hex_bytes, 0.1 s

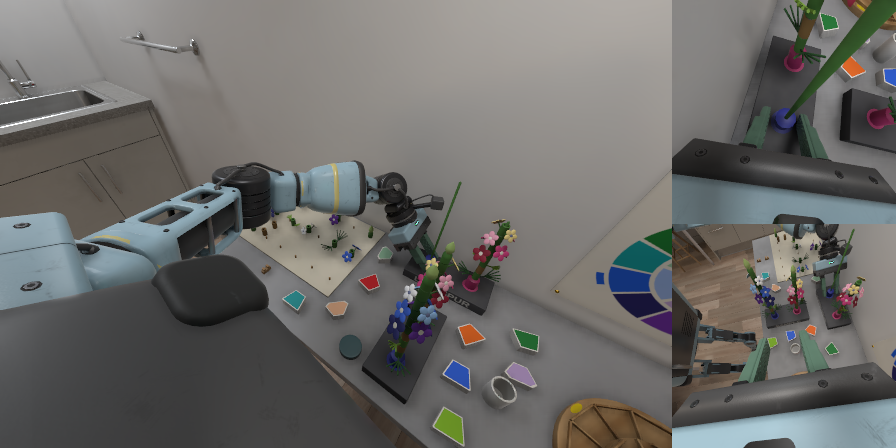R 306 193 100, -54 73 41, 61 0 79, 42. L 229 485 403, 54 74 -39, -58 0 -81, 38. Base. Head 44 42. Camera 522, 0 67 74, 100 0 0

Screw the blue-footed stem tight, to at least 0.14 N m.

8008008008008008009EB8008038008438007B6A84800800800800800
